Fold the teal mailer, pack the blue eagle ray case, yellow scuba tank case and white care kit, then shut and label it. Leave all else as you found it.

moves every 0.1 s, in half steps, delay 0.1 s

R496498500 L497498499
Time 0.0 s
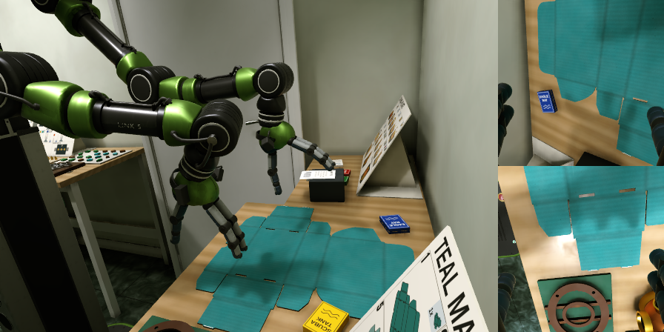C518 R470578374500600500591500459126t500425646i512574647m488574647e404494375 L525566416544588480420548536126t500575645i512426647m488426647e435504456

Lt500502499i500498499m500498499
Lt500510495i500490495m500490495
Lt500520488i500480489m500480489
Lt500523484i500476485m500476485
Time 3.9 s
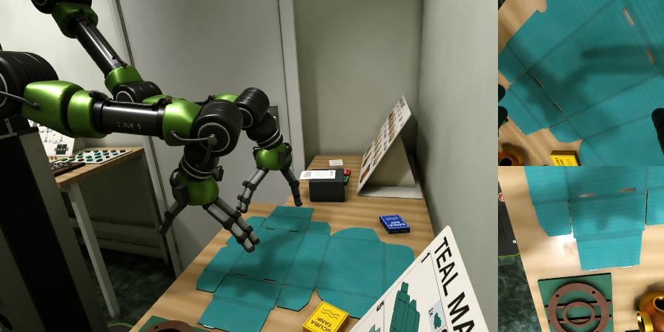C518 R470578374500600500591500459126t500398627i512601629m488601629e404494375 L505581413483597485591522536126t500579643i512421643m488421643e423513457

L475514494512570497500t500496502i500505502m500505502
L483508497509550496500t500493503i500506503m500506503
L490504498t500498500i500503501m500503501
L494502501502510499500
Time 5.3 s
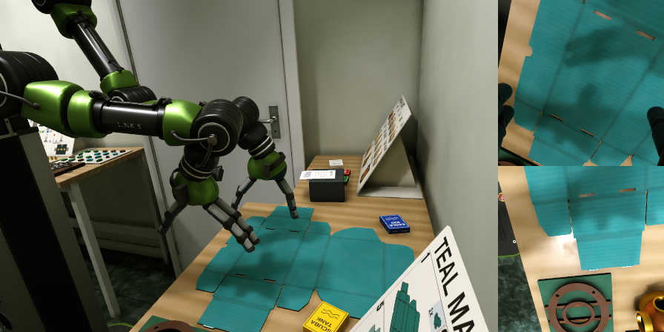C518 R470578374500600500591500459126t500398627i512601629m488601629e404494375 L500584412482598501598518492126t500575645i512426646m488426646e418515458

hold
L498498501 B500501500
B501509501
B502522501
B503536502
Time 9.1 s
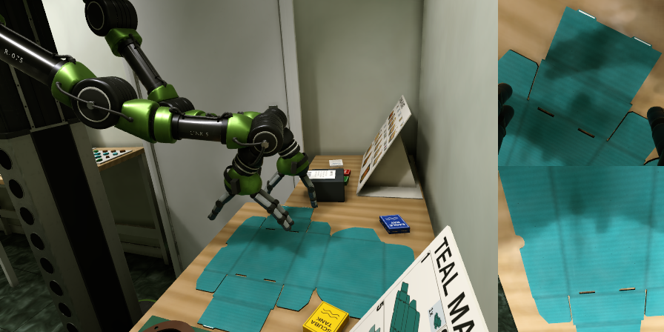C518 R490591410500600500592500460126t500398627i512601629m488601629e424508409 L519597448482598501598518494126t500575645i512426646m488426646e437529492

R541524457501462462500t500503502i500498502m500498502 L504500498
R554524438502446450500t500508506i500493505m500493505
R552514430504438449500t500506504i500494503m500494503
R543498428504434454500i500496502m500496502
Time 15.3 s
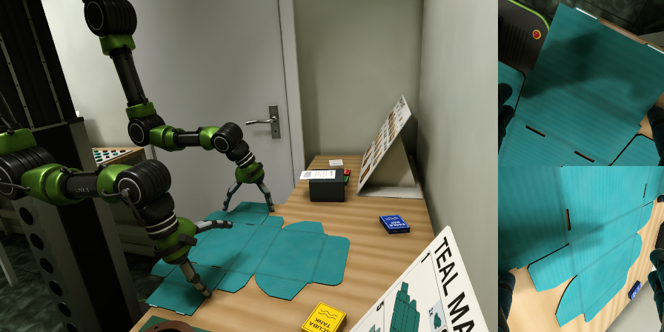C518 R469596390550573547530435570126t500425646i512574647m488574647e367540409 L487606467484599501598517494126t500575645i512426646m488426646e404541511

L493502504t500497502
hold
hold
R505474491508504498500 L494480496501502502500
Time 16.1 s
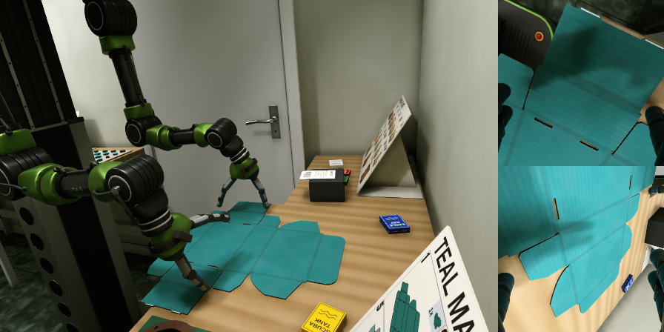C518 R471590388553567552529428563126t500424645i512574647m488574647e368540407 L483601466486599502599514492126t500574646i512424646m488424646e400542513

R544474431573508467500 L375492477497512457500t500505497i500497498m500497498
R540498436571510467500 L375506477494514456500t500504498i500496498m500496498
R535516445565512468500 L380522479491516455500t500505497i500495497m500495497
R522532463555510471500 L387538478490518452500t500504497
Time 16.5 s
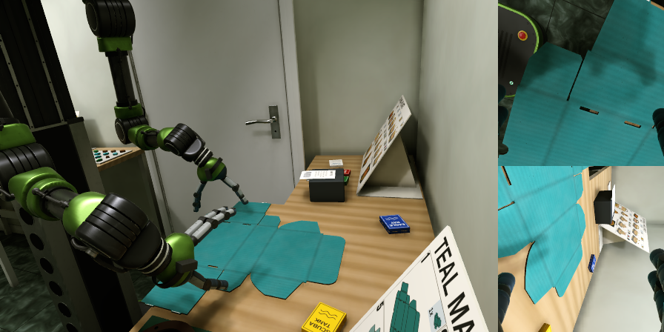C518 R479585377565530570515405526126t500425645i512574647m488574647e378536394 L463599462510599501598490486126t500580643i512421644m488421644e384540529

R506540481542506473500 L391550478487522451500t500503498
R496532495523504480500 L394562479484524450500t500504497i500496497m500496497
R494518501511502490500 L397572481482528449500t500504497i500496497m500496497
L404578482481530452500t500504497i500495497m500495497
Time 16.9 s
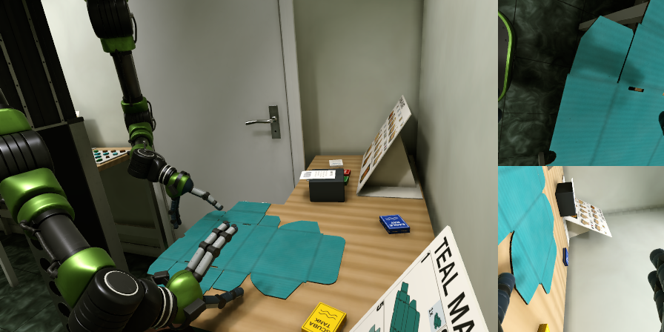C518 R482590372570498572499400498126t500425645i512574647m488574647e389527381 L445607458538592493589461477126t500585640i512417641m488417641e388537546

R496502502500500500500 L415580486480530454500
L441576489484522468500
L468570493t500501500
L488562499
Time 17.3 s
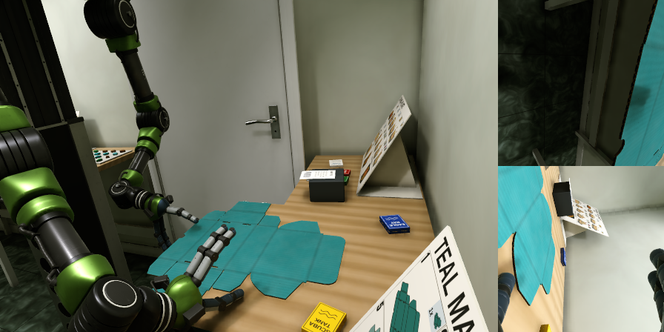C518 R481591372570496571498400497126t500425645i512574647m488574647e389526380 L431620455559577475570436469126t500588637i512412638m488412638e401538542

L496554502
L497538504
hold
hold
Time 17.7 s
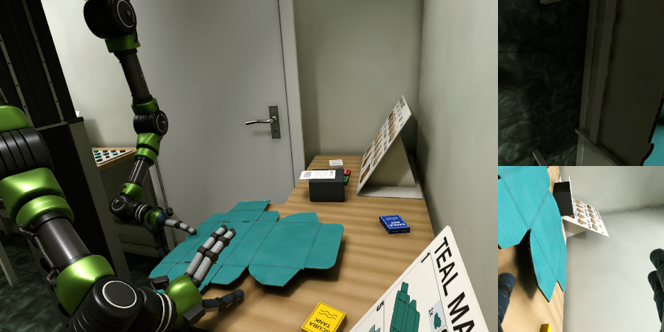C518 R481591372570496571498400497126t500425645i512574647m488574647e389526380 L430629454561575473568434469126t500590636i512412638m488412638e401540535

L498502501t500498501
hold
R499498503
R513498522 Lt500498501
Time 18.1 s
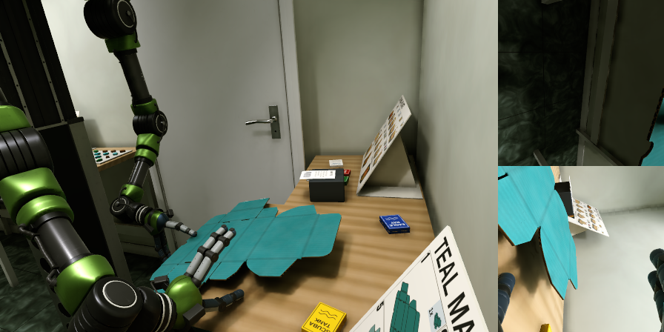C518 R481591372570496571498400497126t500425645i512574647m488574647e389526380 L430630454560575473568434469126t500590636i512412638m488412638e400540535

R534498550
R549498572
R556498582
R556498582
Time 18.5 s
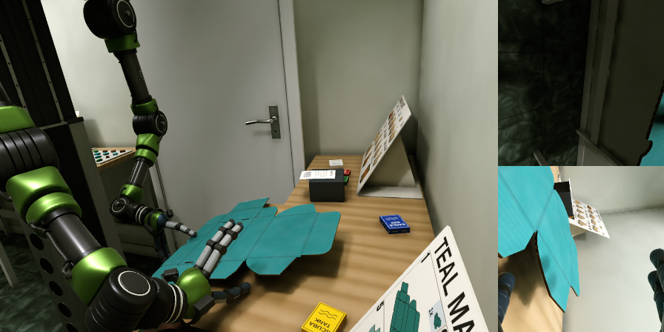C518 R486591378570496571498400497126t500425645i512574647m488574647e391527383 L430630454560575473568434469126t500589637i512412638m488412638e400540535

R555498580 L499498503
R538498559 L498480501
R521498534 L500460500
L520448490499500503500
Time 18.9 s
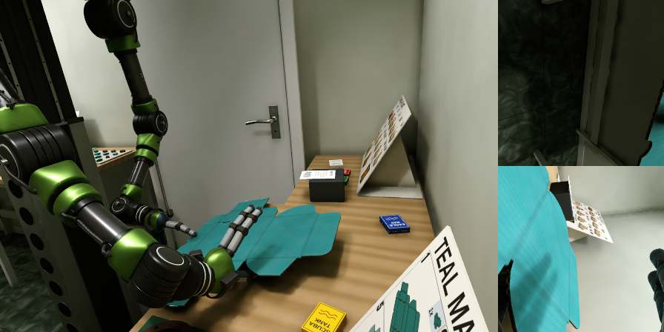C518 R495591391570496571498400497126t500425645i512574647m488574647e395527388 L430629454560575473568434469126t500589637i512412638m488412638e401540535

R499498503 L546450480501500506500t500501500
L576458465504500509500
L597468457505500511500
L597484457505500511500
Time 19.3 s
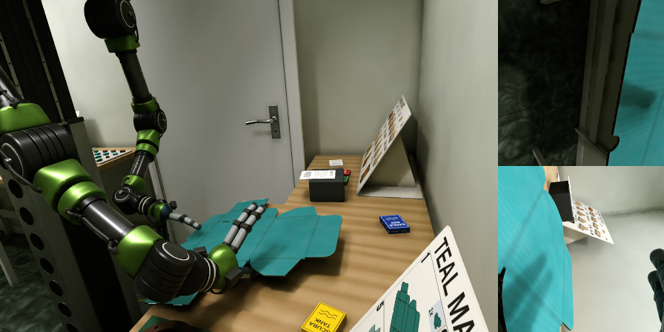C518 R496591392570496571498400497126t500425645i512574647m488574647e395527389 L436622451557578474571437468126t500589637i512412638m488412638e398539541

L583502464504500507500
L553522476502500504500
Rt500499501 L526538489
L508548498
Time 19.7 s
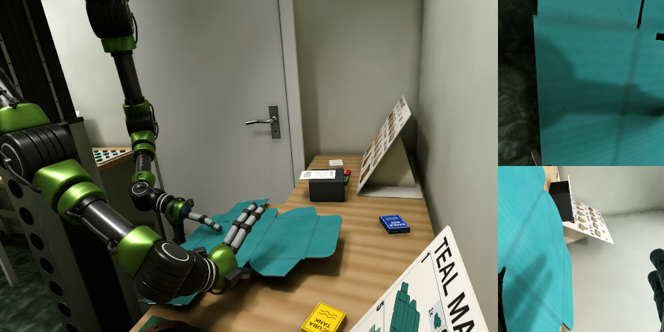C518 R496591392570496571498400497126t500425645i512574647m488574647e395527389 L451621445553581477574442466126t500589637i512412638m488412638e391540535

L500548500t500499500
Rt500502500 L498540501t500494503
Lt500489507
Rt500503500 L499520503504502507500t500485510
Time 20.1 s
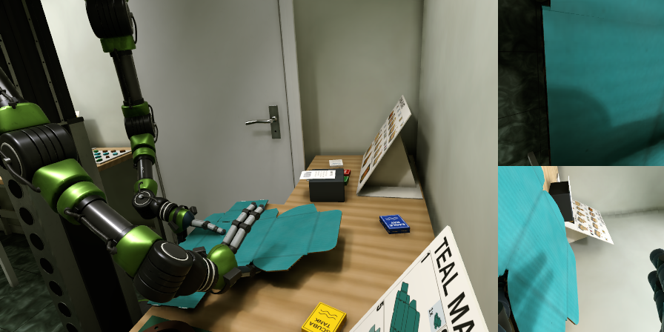C518 R496591392570496571498400497126t500423645i512574647m488574647e395527389 L452627444556579475572439468126t500600629i512412638m488412638e392541530

L499518503t500483511
Rt500502501 Lt500481512
Rt500502501 Lt500478513
Lt500476514
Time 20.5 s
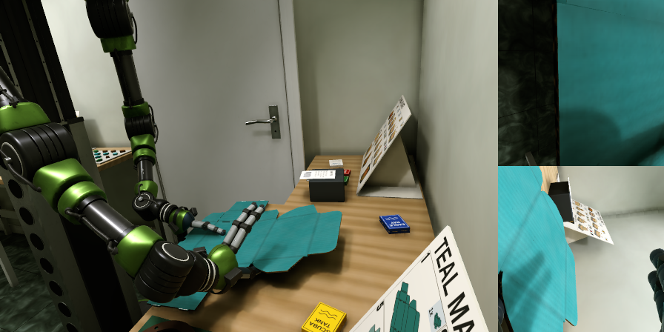C518 R496591393570496571498400497126t500424645i512574647m488574647e396527389 L452627444557578474572438468126t500599629i512412638m488412638e392541530

R486484498508502494500 Lt500474515
R471464494517504485500 Lt500473515
R462446494520496481500 Lt500471516
R461436497518484482500t500503501 Lt500469516
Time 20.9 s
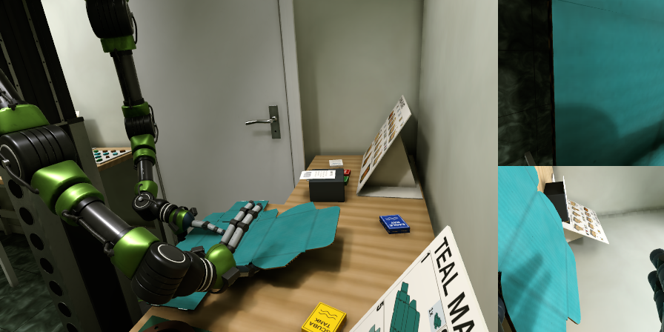C518 R494588392570491571494400493126t500424645i512574647m488574647e393528389 L452627444557578474571437468126t500598630i512412638m488412638e392541530

R470432502513468489500t500503502 Lt500467517
R475430503509460496500 Lt500465517
R470424508503456501500 Lt500463517
R461420517501460502500 Lt500461518
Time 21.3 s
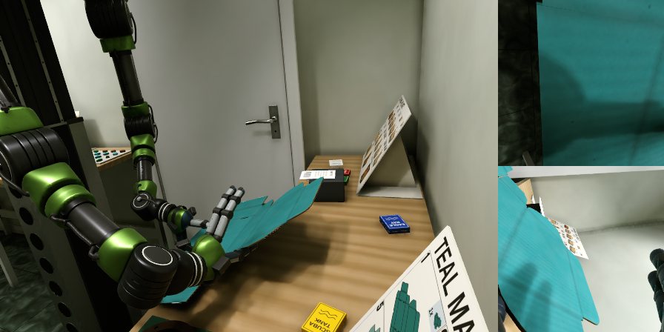C518 R488577392558480579488402483126t500424645i512574647m488574647e392528387 L452626444558577473570436469126t500597631i512412638m488412638e392541530

R444428527496466502500 Lt500460518
R431446536496474502500
R423478542493486504500t500504501
R424512544491496504500
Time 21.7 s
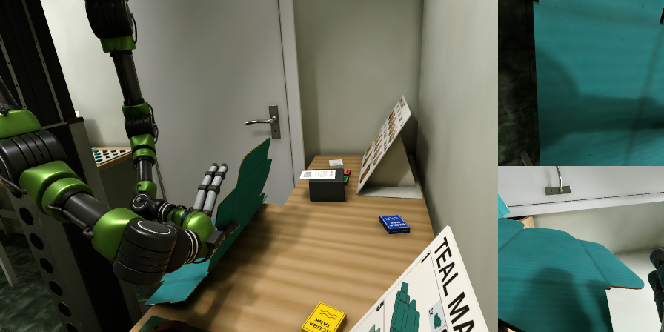C518 R478564397540482590493402483126t500425646i512574647m488574647e385533392 L452626444559576473570435469126t500592635i512412638m488412638e392541530

R434548543486504507500
R450572540481510511500
R468584536476516514500t500498499
R483584528474520515500t500496498
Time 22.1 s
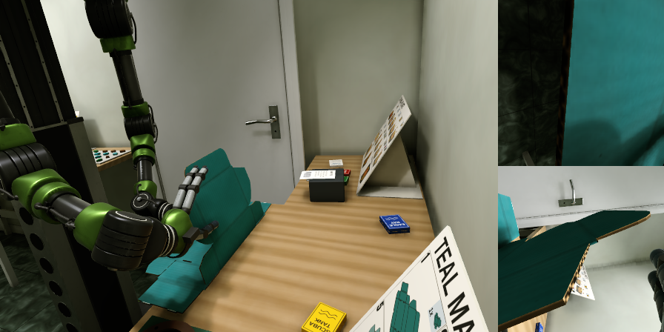C518 R467572404543492590497400493126t500430647i512574647m488574647e372538401 L452626444558577473570436469126t500591635i512412638m488412638e392541530

R485572523479516512500t500495498
R482556518t500494498
R483538511t500493498 Lt500466514
Rt500492497
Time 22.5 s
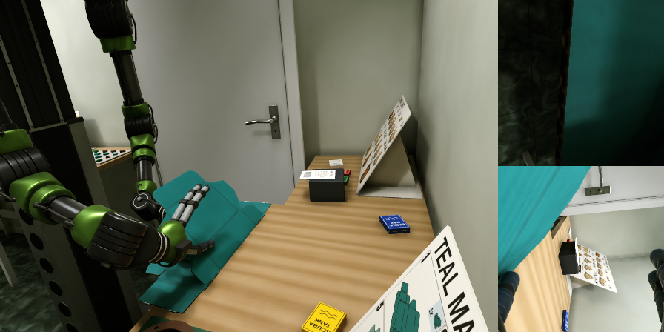C518 R464583408550504586502400504126t500430647i512574647m488574647e367540405 L452626444558577473570436469126t500591635i512412638m488412638e392541530

Rt500488495
R496510506t500485494
R504488498507494501500t500483493 Lt500467514
R513460489514490497500t500481492
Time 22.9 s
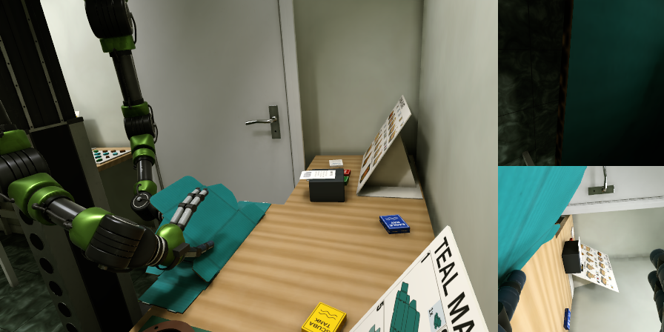C518 R464584408551505586502400505123t500434649i512574647m488574647e367540405 L452626444558577473570436469126t500591635i512412638m488412638e392541530

R522428476523484493500t500481491
R530406465528482489500t500486493
R547404455528482489500t500494496
R565420450524486490500t500499499
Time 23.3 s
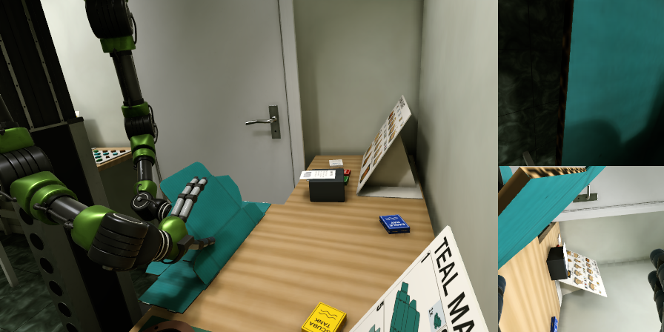C518 R467572404543492590497400492126t500414640i512574647m488574647e375537399 L452626444558577473570436469126t500591635i512412638m488412638e392541530

R588456448519494493500t500504502
R601492446513500494500t500507504
R581510460t500509505
Rt500507504
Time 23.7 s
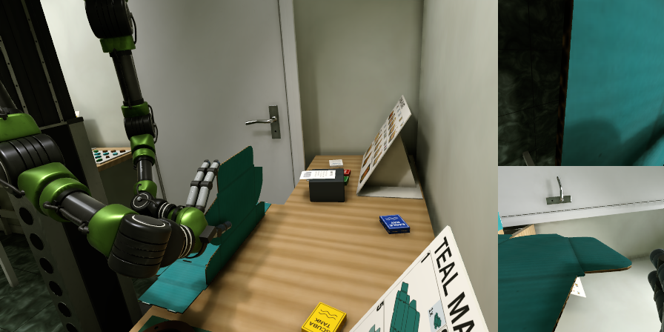C518 R479564396539481590493402482126t500417642i512574647m488574647e389530389 L452626444558577473570436469126t500591635i512412638m488412638e392541530

R515506495499502503500
Rt500502501
hold
R500500500t500501500
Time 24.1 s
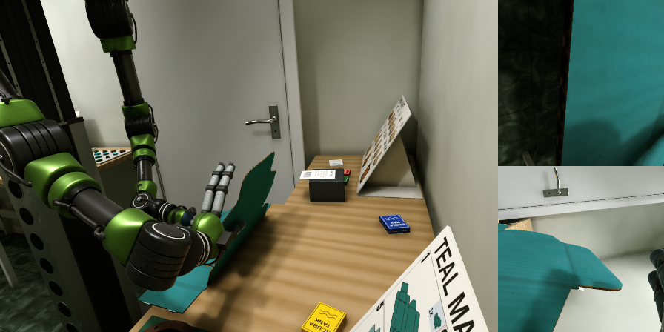C518 R485565394539480590492402481126t500424645i512574647m488574647e397524384 L452626444558577473570436469126t500591635i512412638m488412638e392541530

hold
R494502483500502500500 L501520506
R474502443500508500500 L501504506
R456504401500514500500 L501488506
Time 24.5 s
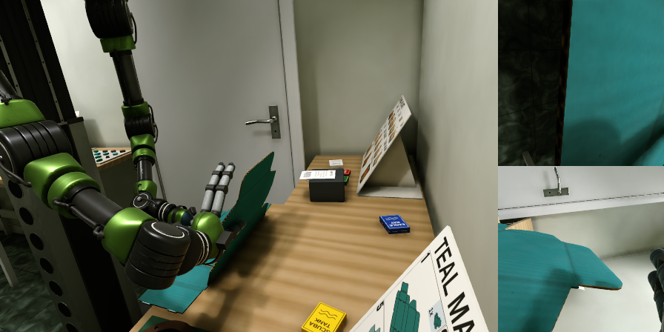C518 R484565393540480590493402481126t500425646i512574647m488574647e396525384 L452626444558577473570436469126t500591635i512412638m488412638e392541530

R444504376500516500500 L498476505t500470512
R443506388496514502500t500504500i500497500m500497500 L493464508503496516500t500489506i500501501m500501501
R451514433485508505500t500506502i500495501m500495501 L479450517492490520500t500494503
R460524482474504511500t500501500i500499499m500499499 L470438526476480528500t500497502i500504503m500504503
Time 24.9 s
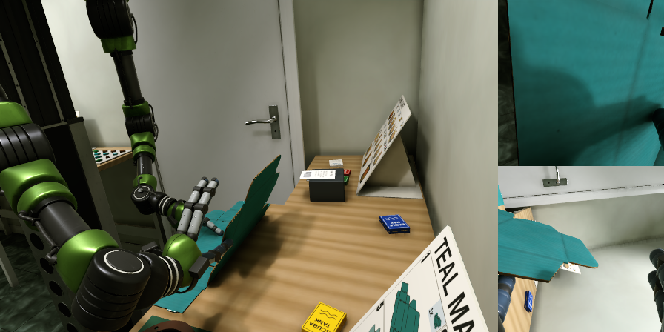C518 R477566375547480586491402482126t500426646i512573647m488573647e391524378 L452621444555580475573440467126t500577643i512412638m488412638e391540534

R469526518469500513500t500504499i500497499m500497499 L462438532459468535500t500504498
R472526534469498515500t500510499i500491499m500491499 L460444537448460543500t500506497i500506503m500506503
R476524541471498514500t500507500i500497500m500497500 L458452536443454548500t500507497
R477524545471498514500t500507502i500494501m500494501 L459456535441454549500t500501500i500505503m500505503
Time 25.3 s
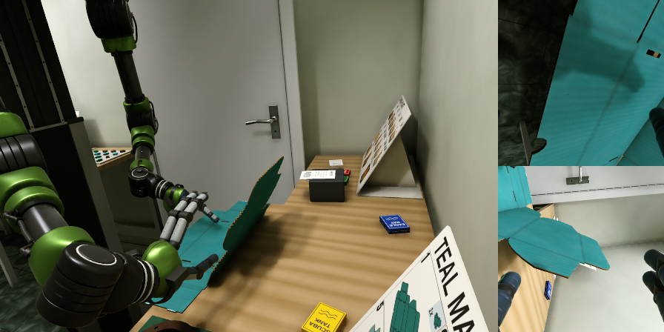C518 R471571374549498587498400498116t500433646i512567647m488567647e384530383 L446611448544583466587451491126t500578643i512416641m488416641e389537545

R479522548471498514500t500504500i500496500m500496500 L459458534443454548500
R481520552471498514500t500510499i500490499m500490499 L459460534443454548500t500497502i500503502m500503502
R483520557473498513500i500491499m500491499 L459460534443452548500t500497502i500504503m500504503
R485520561472498511500t500510499i500490499m500490499 L460464531441452549500t500497502i500504503m500504503
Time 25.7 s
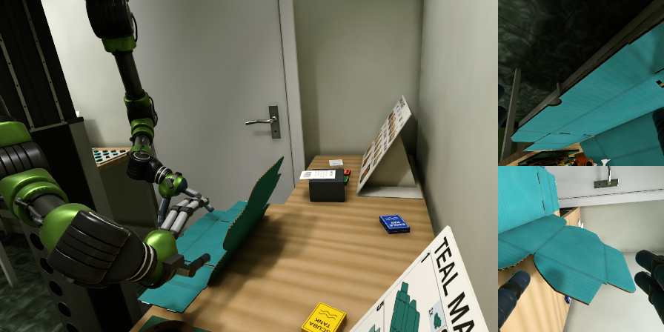C518 R467576383547519586508402518096t500444646i512557647m488557647e376536394 L438602454531578446593486533126t500579643i512421644m488421644e385531559

R488520562474500511500t500502500i500498500m500498500 L463468529443452548500t500496502i500505502m500505502
R491522563474500511500t500509500i500493500m500493500 L468474525444454550500t500496501i500507501m500507501
R495524563474500511500t500505500 L470482521444454550500t500496501
R500526563473500509500t500511500i500488500m500488500 L475492517441454549500t500495500i500505500m500505500
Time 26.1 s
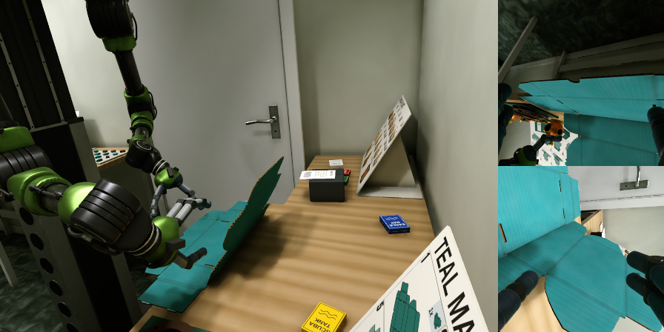C518 R465580392545534582514406531084t500450646i512551647m488551647e372538401 L432597459528567431581522554126t500575645i512427647m488427647e383527566

R501530562473500509500t500505500i500488500m500488500 L480502510441454549500t500495500i500504500m500504500
R504532563473500509500t500510500i500488500m500488500 L489510505441454549500t500496500i500505500m500505500
R505534564473500509500t500505500i500497500m500497500 L497518499441454547500t500496500
R507534564472500507500t500512498i500494499m500494499 L504524494440454545500t500495501i500504501m500504501
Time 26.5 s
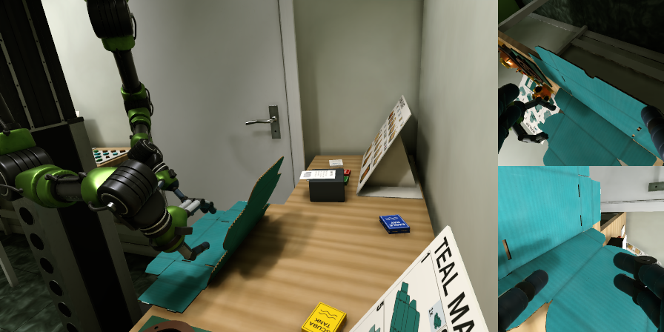C518 R466585402543549576519413546061t500460646i512538647m488538647e368540407 L429596460532549419552563558118t500568646i512434647m488434647e378523570

R508536563472500507500t500505500i500495500m500495500 L510528488440454545500t500499500i500501500m500501500
R508536563472500507500t500510500i500489500m500489500 L519528484440454545500t500496500i500504500m500504500
R509538564472500507500t500504501i500489501m500489501 L525528479441454542500
R509538564472500507500t500509500i500489500m500489500 L529524477447458537500i500504500m500504500
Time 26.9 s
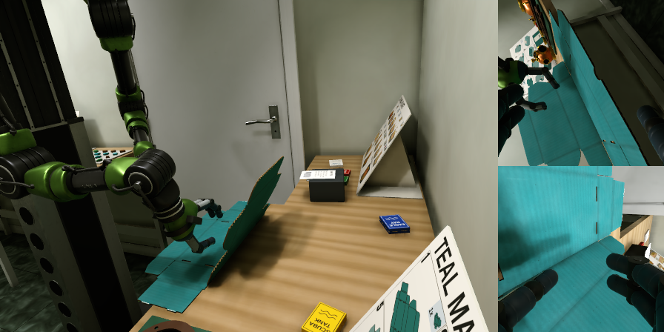C518 R467592413540563566523423560044t500470645i512531646m488531646e366541411 L431600458545529415517590539110t500565646i512437647m488437647e373524566

R509538564472500507500t500505499i500497499m500497499 L532518473458468527500t500497500i500503500m500503500
R509542556476500505500t500513497i500493498m500493498 L535510472471480519500t500497500i500503500m500503500
R505550538t500504500i500496500m500496500 L542502464t500500499i500501500m500501500
R500556518491500500500t500504499i500495499m500495499 L540496463t500498500i500502500m500502500
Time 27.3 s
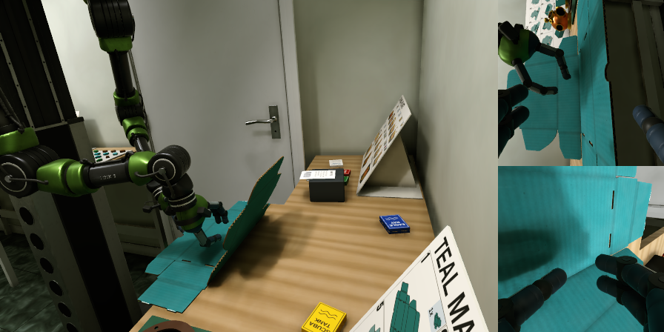C518 R469599424537575555526435571025t500479644i512522646m488522646e367541414 L438604454558515420493599514102t500560646i512442647m488442647e373529559

R497548504497500499500t500498502i500501501m500501501 L526496472t500491501i500507501m500507501
R497534499t500502500i500499500m500499500 Lt500499500i500500499m500500499
R499518498t500508498i500494499m500494499 Li500498500m500498500
Rt500494503i500499501m500499501
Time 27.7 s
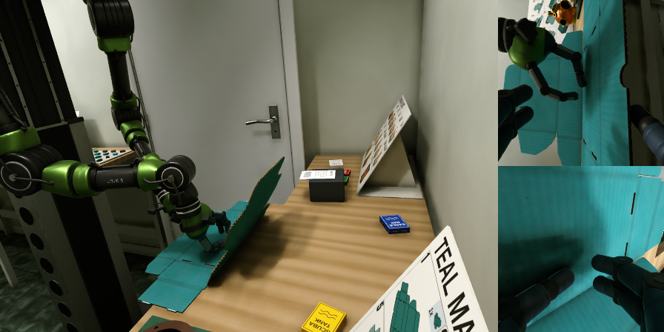C518 R469607426537577552526438574015t500487643i512519646m488519646e368540414 L443603449559514421492599512093t500555646i512446647m488446647e372531553

Rt500489504i500501501m500501501 Li500498500m500498500
Rt500485505
Rt500484505
R498508501t500483505
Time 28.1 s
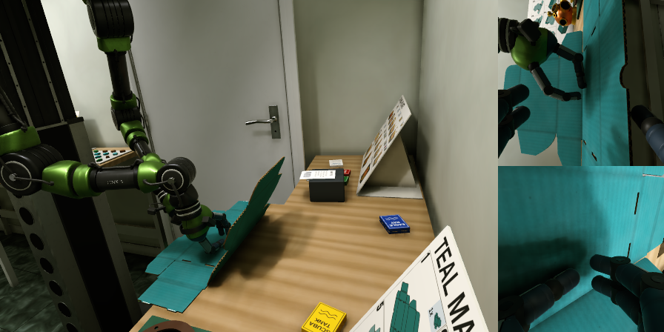C518 R469607426537577552526438574011t500490642i512517646m488517646e368540414 L443603449559514421492599512100t500559646i512442647m488442647e372531553

Rt500481506
Rt500480506 L501500497
Rt500479506
Rt500477506
Rt500476506
Rt500475506
Rt500473506
